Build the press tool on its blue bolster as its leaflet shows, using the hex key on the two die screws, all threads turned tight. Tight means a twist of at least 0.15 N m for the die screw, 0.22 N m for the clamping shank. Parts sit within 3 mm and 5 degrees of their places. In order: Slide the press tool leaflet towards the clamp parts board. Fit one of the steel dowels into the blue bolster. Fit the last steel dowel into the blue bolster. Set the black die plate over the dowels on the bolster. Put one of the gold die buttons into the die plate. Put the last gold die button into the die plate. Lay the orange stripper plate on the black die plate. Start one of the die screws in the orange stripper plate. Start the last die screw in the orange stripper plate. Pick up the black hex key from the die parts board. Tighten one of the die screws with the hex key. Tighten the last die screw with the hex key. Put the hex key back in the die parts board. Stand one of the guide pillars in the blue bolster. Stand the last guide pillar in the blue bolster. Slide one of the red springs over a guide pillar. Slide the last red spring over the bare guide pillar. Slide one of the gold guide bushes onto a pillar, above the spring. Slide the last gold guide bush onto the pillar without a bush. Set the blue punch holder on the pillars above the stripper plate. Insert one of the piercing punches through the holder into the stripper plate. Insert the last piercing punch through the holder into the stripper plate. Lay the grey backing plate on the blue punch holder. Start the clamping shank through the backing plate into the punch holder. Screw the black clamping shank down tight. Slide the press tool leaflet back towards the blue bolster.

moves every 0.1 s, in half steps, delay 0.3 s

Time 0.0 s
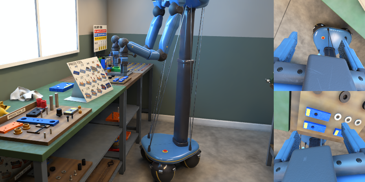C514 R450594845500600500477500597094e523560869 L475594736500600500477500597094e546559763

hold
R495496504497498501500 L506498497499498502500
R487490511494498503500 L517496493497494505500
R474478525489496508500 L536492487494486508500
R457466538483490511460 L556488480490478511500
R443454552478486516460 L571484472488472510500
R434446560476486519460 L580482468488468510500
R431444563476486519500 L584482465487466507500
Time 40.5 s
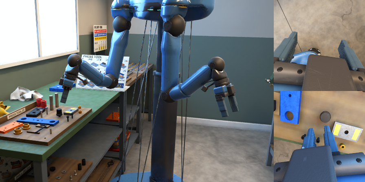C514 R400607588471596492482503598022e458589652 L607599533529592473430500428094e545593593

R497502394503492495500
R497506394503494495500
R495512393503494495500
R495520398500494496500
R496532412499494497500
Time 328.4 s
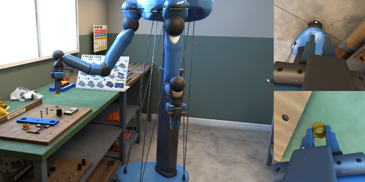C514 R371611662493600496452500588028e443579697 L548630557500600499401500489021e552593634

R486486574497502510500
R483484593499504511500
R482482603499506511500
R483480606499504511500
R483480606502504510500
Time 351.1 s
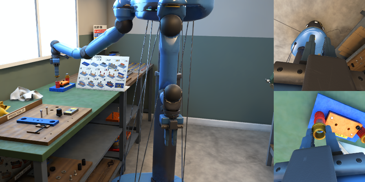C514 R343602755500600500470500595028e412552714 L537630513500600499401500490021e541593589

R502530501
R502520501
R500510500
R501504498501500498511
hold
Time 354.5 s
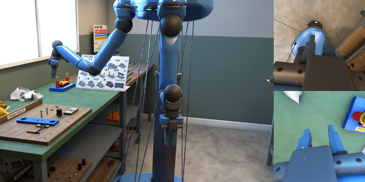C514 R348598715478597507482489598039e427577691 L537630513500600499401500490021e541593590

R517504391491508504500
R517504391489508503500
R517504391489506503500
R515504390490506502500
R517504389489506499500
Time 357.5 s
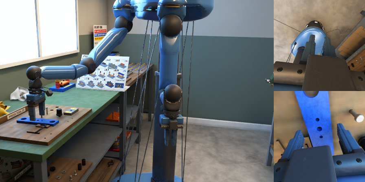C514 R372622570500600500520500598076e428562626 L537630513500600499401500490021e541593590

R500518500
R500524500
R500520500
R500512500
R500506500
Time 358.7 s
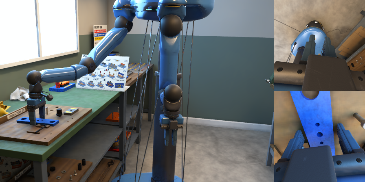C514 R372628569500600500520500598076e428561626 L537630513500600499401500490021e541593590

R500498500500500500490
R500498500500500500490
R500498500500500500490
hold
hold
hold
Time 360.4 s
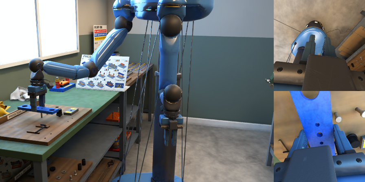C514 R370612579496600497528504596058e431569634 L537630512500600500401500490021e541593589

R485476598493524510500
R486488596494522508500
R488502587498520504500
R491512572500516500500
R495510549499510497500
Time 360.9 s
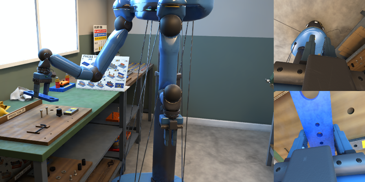C514 R365603604485598491546515588058e436579648 L537630512500600499401500490021e541593589

R499502529499506497500
R501494512500504500500
hold
hold
hold
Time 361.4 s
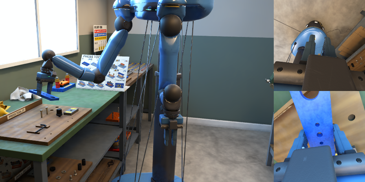C514 R363606621484598492556516581058e438583657 L537630513500600499401500490021e541593589

R502492501
R502488501 L502494501
R502476501e498482499 L502484501e500484500
R503462499e498470499 L503474499e500470500
R504464500e498470499 L503474499e499470502
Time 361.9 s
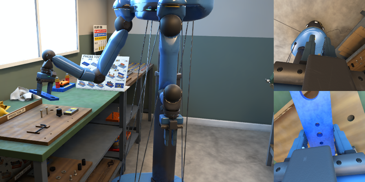C514 R363606622484598492557516581058e438583657 L537629513500600499401500490021e541593589

R504478500e502484501 L504486502e500484500
hold
R502492501
hold
hold
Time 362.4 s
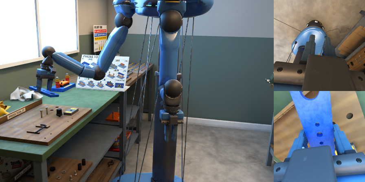C514 R363601621484598492557516581058e438577657 L537624513500600499401500490021e541588590

B499499500
B495496503
B487489508
B477482514
B470476518
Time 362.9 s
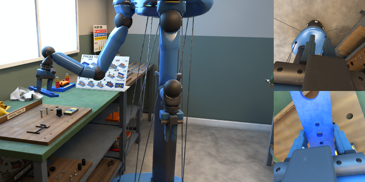C514 R363601622484598492557516581058e438577657 L537625513500600500401500489021e541588590

B468473519
B471475517
B477481513
B487490508
hold
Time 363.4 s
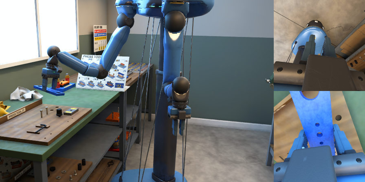C514 R369601630484598491552516584058e442577668 L549624532500600499401500484021e548588606

hold
R502492492
hold
hold
hold
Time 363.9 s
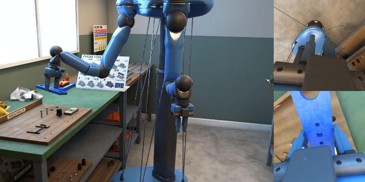C514 R370601632485598491550516585058e443577674 L552625537500600499402500482021e551588615

hold
hold
hold
hold
R502490513499504502500
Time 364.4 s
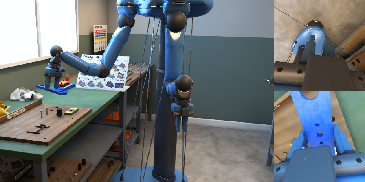C514 R371601633484598491550516585058e443577674 L553624538500600499402500482021e551588615

R500488530496508503500
R496486554495512504500
R494482576495518506500
R493482591492524507500
R490482601492528507500
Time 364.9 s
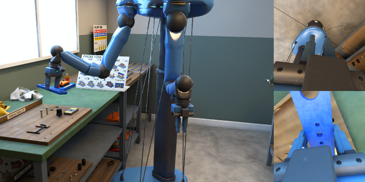C514 R370601637483598490554518583058e444578675 L553624538500600499402500482021e551588615

R490480605495528506500
R490480605496528507500
R492482606496528507500
R490480605496528507500
R492480606497530505500
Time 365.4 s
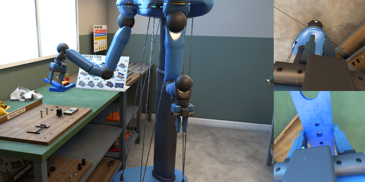C514 R367598663475596489570526566058e448582686 L553624538500600499402500482021e551588615

R492482606498530504500
R492482606501528503500
R491480608501528503500
R492480606499528502500
R492480606500528500500
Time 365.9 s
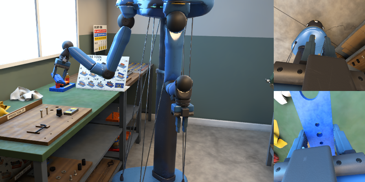C514 R364595693468595494585531543058e450583695 L553624538500600499402500482021e551588615

R492480606502530501500
R492480606502530501500
R492480606501528498500
R493480607499528497500
R494480605499530497500
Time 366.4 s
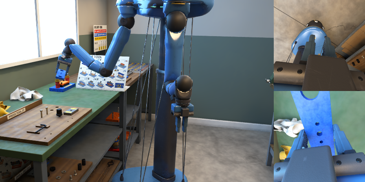C514 R361592722468595503593531518058e446581703 L553624538500600499402500482021e551588615

R494482605498530495500
R496492597497528489500
R498502585493524483500
R501518562490518477500
R505528539487512473500
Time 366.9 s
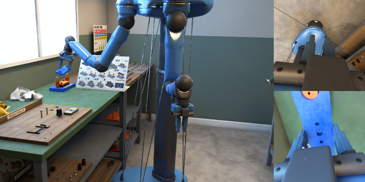C514 R359590752475596509596526491058e437575715 L553624538500600499402500482021e551588615

R507528517490506477500
R505516503492502485500
R505502496495500493500
hold
hold
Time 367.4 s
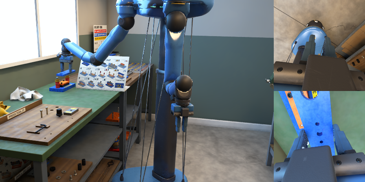C514 R359599765498600502597503477058e428565725 L552624538500600499402500482021e551588615

R503490499500500500500
hold
hold
R497490501
R493490505
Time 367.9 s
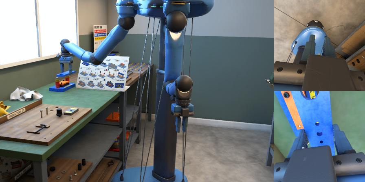C514 R360600765500600500597500477058e426563726 L553624538500600499402500482021e551588615

R485492515
R476494524
R468494531
R464498533
R468500531
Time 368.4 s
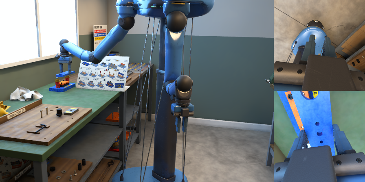C514 R357600767500600500597500477058e425561727 L553624538500600499402500482021e551588615

R476502524
R489506512
R498510504
R503510499
R501504498
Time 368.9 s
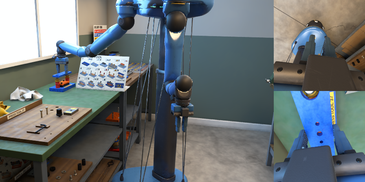C514 R348603775500600500597500477058e417550733 L552624538500600499402500482021e551588615

R501498498
R501494498
hold
R503492499
R503492499
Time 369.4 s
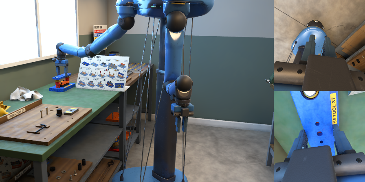C514 R348607775500600500597500477058e417549734 L553624538500600499402500482021e551588615

R503492499
R503492499
hold
hold
hold
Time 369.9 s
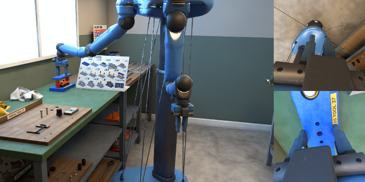C514 R348608775500600500597500477058e417549734 L553624538500600499402500482021e551588615

hold
hold
R505486496
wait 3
R503494499
R503500499
R504502497
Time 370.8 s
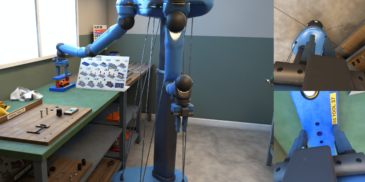C514 R348608775500600500597500477058e417550733 L553624538500600499402500482021e551588615

R504500497
R503498499
R503500499500500500510
hold
hold
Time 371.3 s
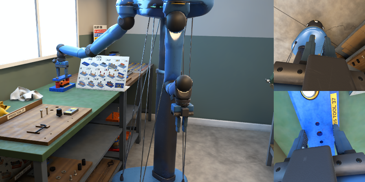C514 R348610775500600500597500477058e417550733 L553624538500600499402500482021e551588615

hold
hold
R501504498
hold
hold
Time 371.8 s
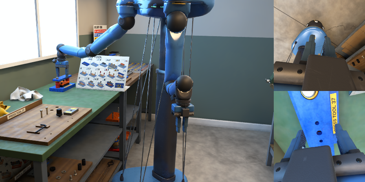C514 R348610775500600500597500477068e417550734 L553624538500600499402500482021e551588615

hold
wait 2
R500500500
R499502502
hold
hold
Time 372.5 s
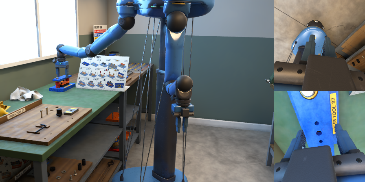C514 R348610775500600500597500477068e417550733 L553624538500600499402500482021e551588615

hold
R500488500
R502472496
R501454485
R504442466502500501500
R506448437503500504500
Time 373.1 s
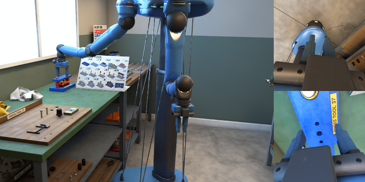C514 R348610775500600500597500477068e417550734 L553624538500600499402500482021e551588615

R509466410503500506500
R511482397503500511500
R510494395504500514500
R510502395504500514500
R510504395502500513500
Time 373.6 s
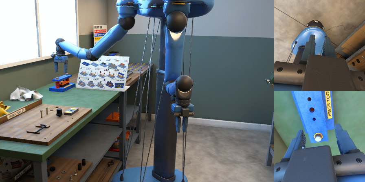C514 R349597762496600502597504477068e421559725 L553624538500600499402500482021e551588615

R510506395499500511500
R511506393497498510460
R511504393496498507500
R511504393495500504500
R511504393495500504500
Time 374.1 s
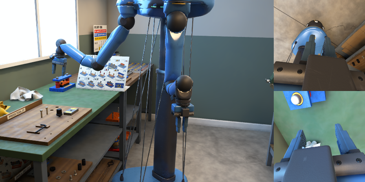C514 R352597733484599505596517478068e431572709 L553624538500600499402500482021e551588615

R511504393495498504500
R513504394495498502500
R512504396493500501500
R513504394494500499500
R513506394494500499500
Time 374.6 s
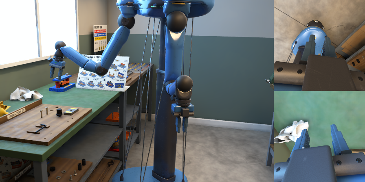C514 R355598703478598502595522478042e439578698 L553624538500600499402500482021e551588615

R513506394495498497500
R514504392494498495500
R515502395494500495500
R515504395496500495500
R515506395497500494500
